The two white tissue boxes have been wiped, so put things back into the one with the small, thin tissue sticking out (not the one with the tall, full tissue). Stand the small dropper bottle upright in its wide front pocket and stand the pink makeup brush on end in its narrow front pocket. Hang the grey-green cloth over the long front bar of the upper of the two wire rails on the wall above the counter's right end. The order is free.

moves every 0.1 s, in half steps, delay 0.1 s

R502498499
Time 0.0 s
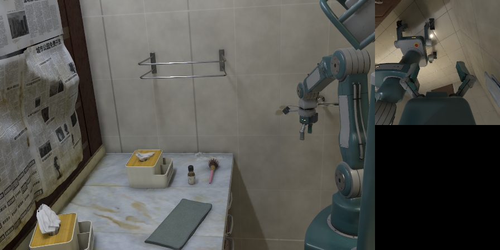C521 R607672642500600499562500579070

B501497504
B505490515
B511480530
R502498503 B517470545
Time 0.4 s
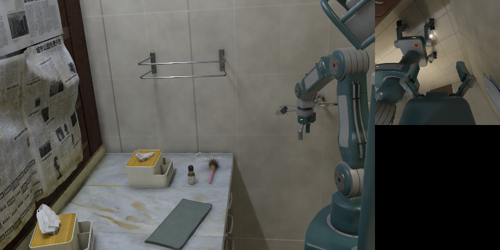C521 R602671645501600500558500582070

B521462557
B523457564
B525455570
B526456571
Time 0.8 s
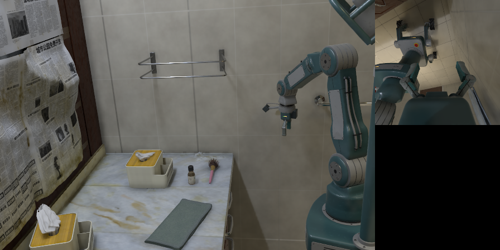C521 R585672661501600499541501591070

B526458570
B524461564
B520466554
B516472544
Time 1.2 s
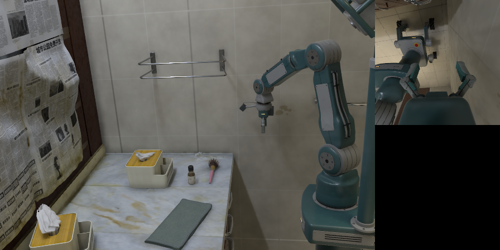C521 R564672672501600499523501597070

B510481530
B505491514
hold
hold
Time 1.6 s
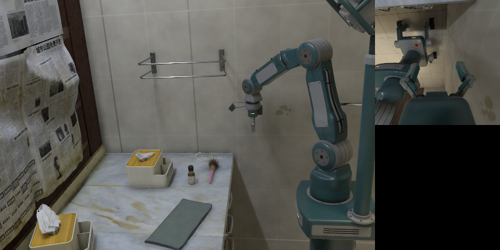C521 R557672674501600499517501598070

hold
hold
hold
hold
